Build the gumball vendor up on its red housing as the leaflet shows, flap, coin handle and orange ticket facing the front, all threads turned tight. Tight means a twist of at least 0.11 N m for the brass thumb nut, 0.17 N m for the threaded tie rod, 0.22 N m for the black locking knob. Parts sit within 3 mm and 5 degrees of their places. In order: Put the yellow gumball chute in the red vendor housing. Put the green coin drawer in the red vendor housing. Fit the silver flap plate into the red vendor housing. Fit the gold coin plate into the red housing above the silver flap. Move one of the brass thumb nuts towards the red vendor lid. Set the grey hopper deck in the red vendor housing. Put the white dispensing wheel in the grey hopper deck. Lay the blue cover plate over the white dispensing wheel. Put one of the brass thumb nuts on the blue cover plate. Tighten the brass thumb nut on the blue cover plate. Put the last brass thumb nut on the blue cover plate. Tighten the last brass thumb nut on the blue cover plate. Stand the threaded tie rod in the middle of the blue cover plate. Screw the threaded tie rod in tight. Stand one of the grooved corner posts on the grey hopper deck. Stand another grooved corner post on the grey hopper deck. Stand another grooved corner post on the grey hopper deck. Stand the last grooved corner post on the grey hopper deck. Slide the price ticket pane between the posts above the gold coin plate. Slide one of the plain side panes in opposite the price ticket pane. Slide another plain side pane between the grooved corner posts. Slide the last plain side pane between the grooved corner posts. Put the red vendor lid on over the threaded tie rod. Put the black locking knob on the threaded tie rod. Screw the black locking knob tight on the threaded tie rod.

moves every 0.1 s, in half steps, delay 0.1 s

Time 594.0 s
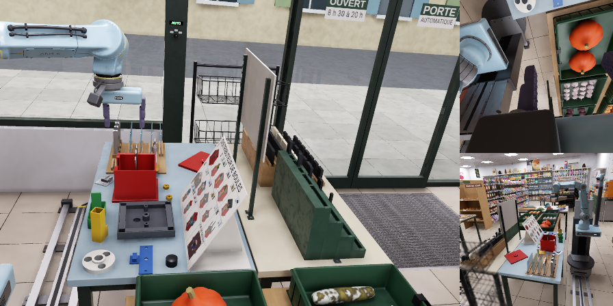C525 R436603482501600499599499517072e365559442

hold
B500500498
B501500493
B501500486
B502500480
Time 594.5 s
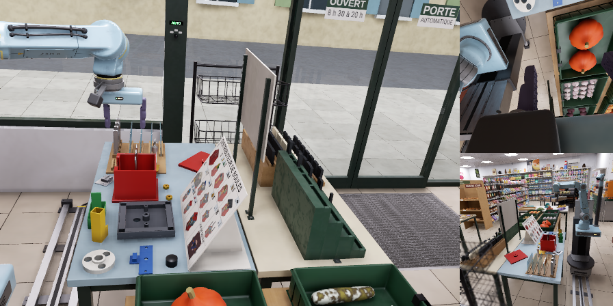C525 R437603480501600499599499515072e366559442

B503500473
B503500466
B504500460
B505501454
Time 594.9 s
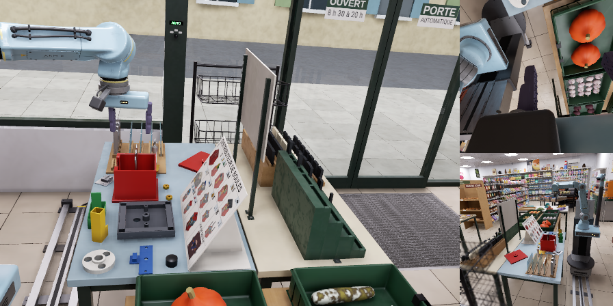C525 R442603474501600499600499506072e367559441

B505501448
B506500443
B507501437
B507502433
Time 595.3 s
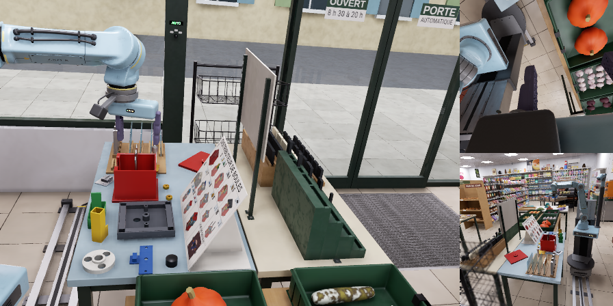C525 R450603459500600499599500487072e371559441

B507503430
B508503426
B509503422
B509505420
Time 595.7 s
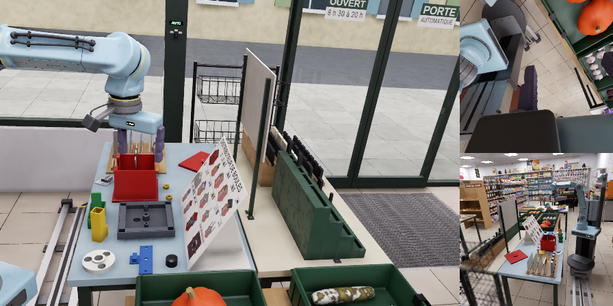C525 R455603440500600499594500466072e374559440

B509505418
B509505417
B508507416
B508507416
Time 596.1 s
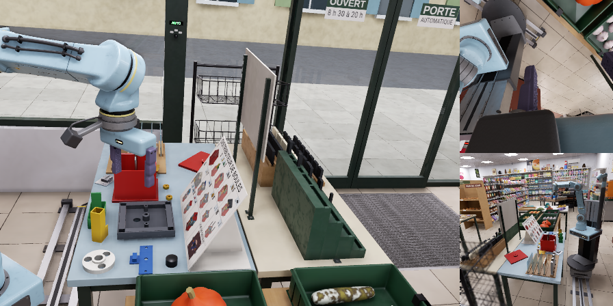C525 R455603417500600499582500443072e376559438

B508507417
B507508418
B506508419
B506508420
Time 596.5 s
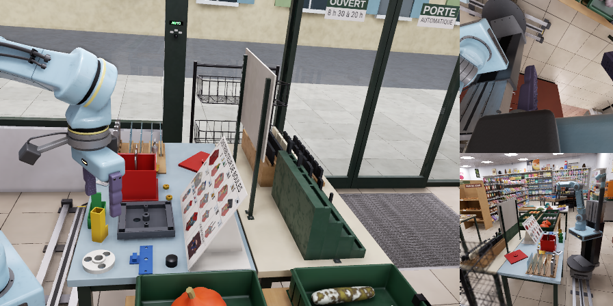C525 R447602396500600499566499424072e376559435

B505508423
B504508425
B503507430
B503507434
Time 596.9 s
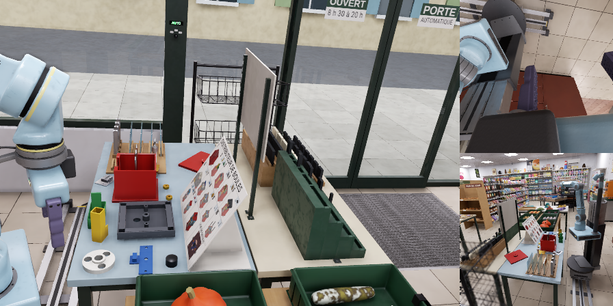C525 R435603378500600499547500412072e375559433

B502507439
B501506444
B502505449
B501504454
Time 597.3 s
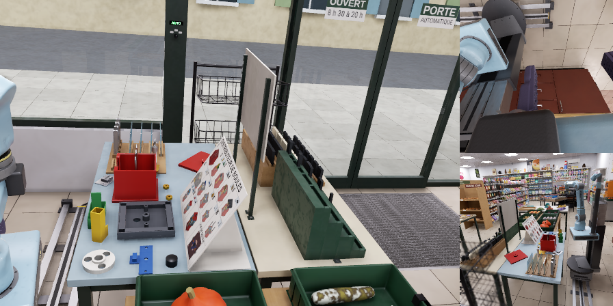C525 R423602366500600499531499405072e373559431

B500504461
B500503468
B500503474
B501502480
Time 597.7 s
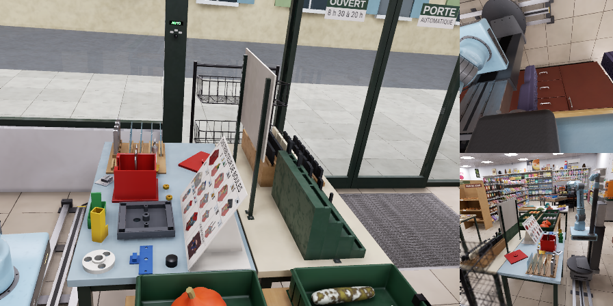C525 R415603360500600499521499402072e372559430

B501501487
B500500493
hold
hold
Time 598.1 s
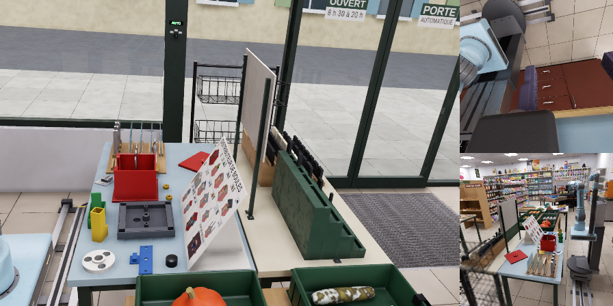C525 R412603359500600499518499402072e371559429

R515508511500496500472
R528516523501494502500
R550526539500490503500
R566534549501484504500
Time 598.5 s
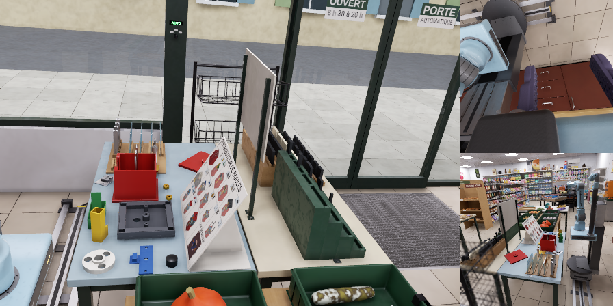C525 R419606364499600499523500403046e372559430

R574538558501482504500
R578542562501482504500
R572542567498482504500
R569542573498482504500
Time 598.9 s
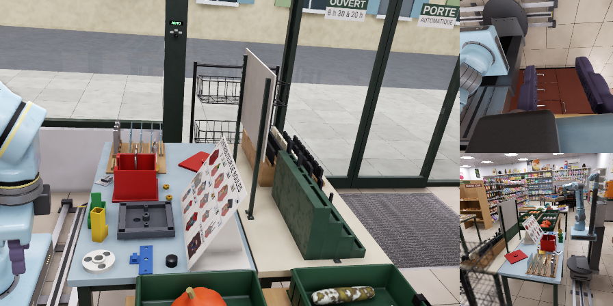C525 R433613375496600500534501406044e375560431

R563540578500482503500
R558542582501482504500
R555542587500482503500
R549540587500482503500
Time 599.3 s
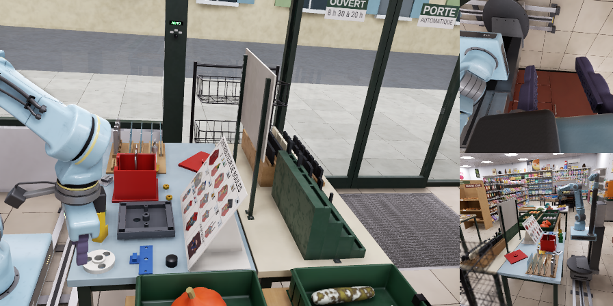C525 R449624395492600498548502413044e380560433

R541540589498482504500
R538542592498482504500
R530540596498482501500
R522540598498482501500
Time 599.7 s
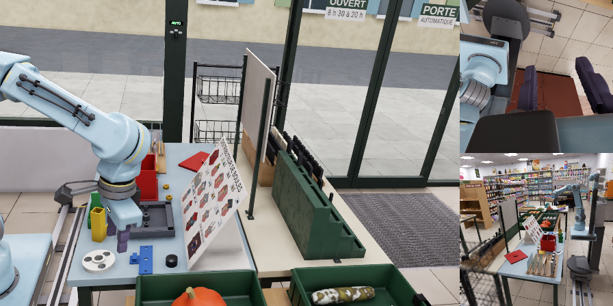C525 R457633415490599496560502420044e385561435

R516540600498482501500
R514540602500482503500
R507538600497482503500
R497540600497482503500
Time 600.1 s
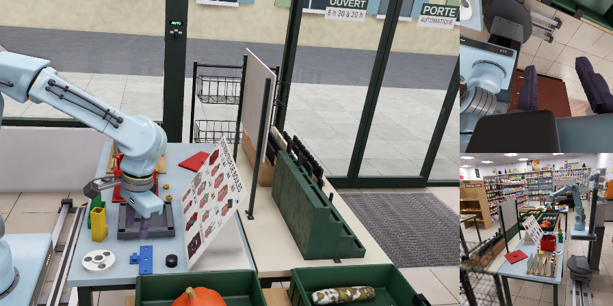C525 R460642437489599493571503429044e389562438

R489538600498482501500
R482538598498482501500e516504512
R478538596498482501500
R475538596498482501500
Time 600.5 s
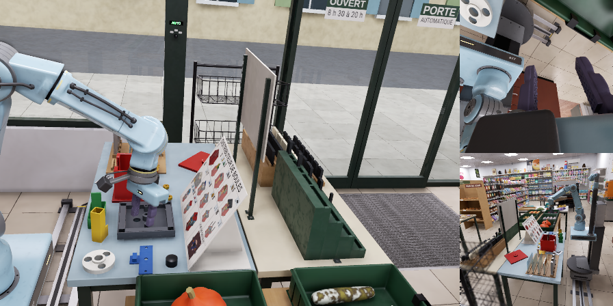C525 R456650459489599489579502439044e393562442

R468540597497482500500
R458540592497482500500
R450538589498482501500
R444536585498482501500
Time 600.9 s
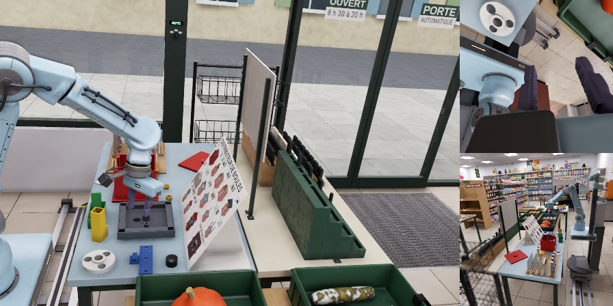C525 R448659479490599486587502451044e397564448

R440536581497482500500
R435536581497482500500
R431536573497482500500
R425538566497480500500
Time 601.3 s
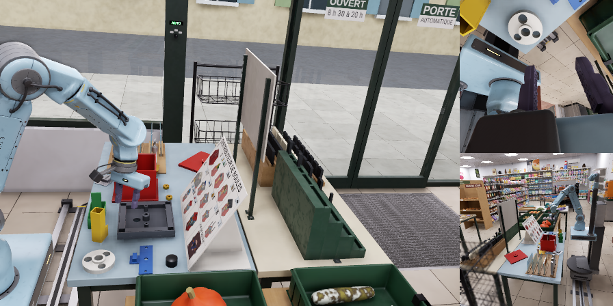C525 R434667497492598482593501464044e399565456

R419536560499480498500
R415536555500482500500
R423538548498484501500
R436542539497486500500
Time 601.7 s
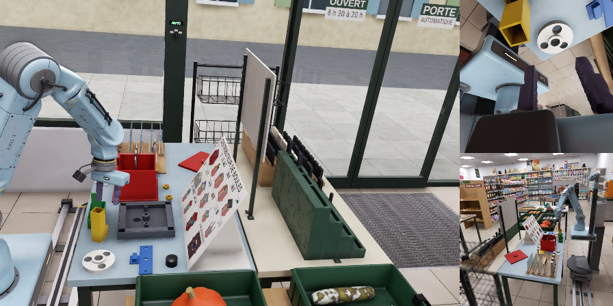C525 R418674508495598481597500476044e400566462

R463540524
R487534509
R500520500
R500506500500498500500
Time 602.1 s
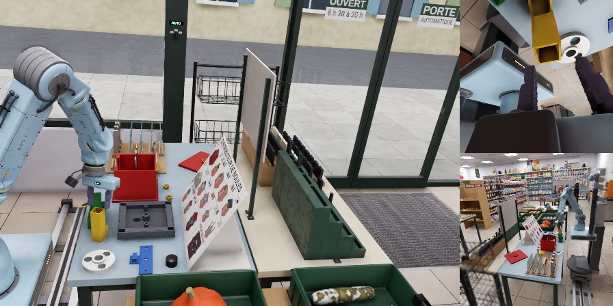C525 R411682512496598479598500480044e404570471

hold
hold
R498510501503500500500
R497520503503498500500
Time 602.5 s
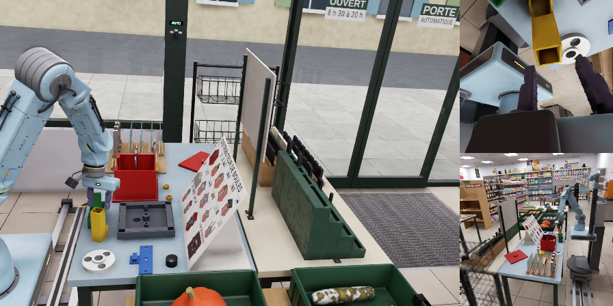C525 R411683512496598480598500481044e404570471

R498528501
R498528501
R502522499
R504512499
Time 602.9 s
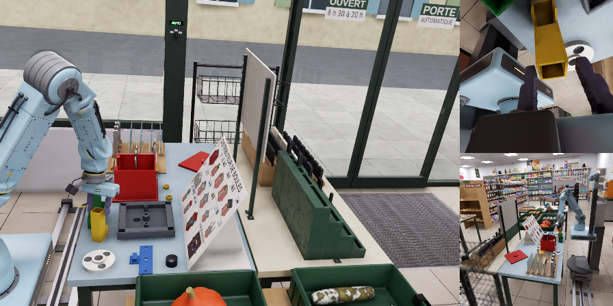C525 R411689512496598480598500482044e407573474

R503506500
hold
hold
R500500500500500500460
R500500500500500500460
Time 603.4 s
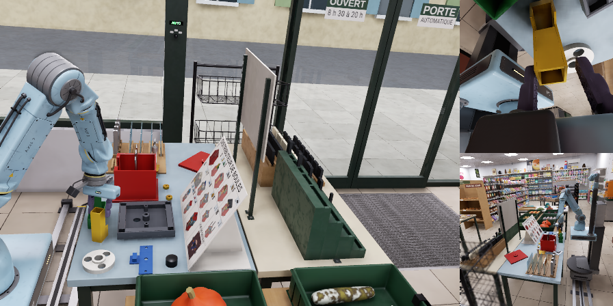C525 R411689513496598480598500482044e408573475

R500500500500500500460
R500500500500500500462
hold
hold
